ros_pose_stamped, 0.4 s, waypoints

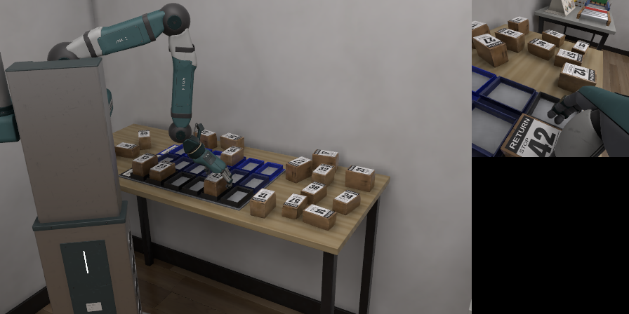R 109 -438 73, 49 -13 -86, -62 -74 -24, 77, tips 15 1 124, 21 92 126, 4 93 125. Base. Camera -1471 -329 851, 91 -10 -40, -12 -99 -3
pose: {position: {x: 0.1088, y: -0.4382, z: 0.0733}, orientation: {x: -0.896, y: 0.357, z: -0.262, w: 0.030}}
gripper: {position: 0.0768}
thumb: {thumb_x: 0.0154, thumb_y: 0.0006, thumb_z: 0.1244}
index: {index_x: 0.0209, index_y: 0.0922, index_z: 0.1257}
middle: {middle_x: 0.0041, middle_y: 0.0926, middle_z: 0.1253}
base: {forward: 0.0000, left: 0.0000, turn_left: 0.000}

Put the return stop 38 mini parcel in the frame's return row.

pose: {position: {x: 0.1224, y: -0.4328, z: 0.1080}, orientation: {x: -0.916, y: 0.317, z: -0.246, w: 0.031}}
gripper: {position: 0.0934}
thumb: {thumb_x: 0.0154, thumb_y: -0.0102, thumb_z: 0.1234}
index: {index_x: 0.0209, index_y: 0.1042, index_z: 0.1242}
middle: {middle_x: 0.0041, middle_y: 0.1041, middle_z: 0.1248}
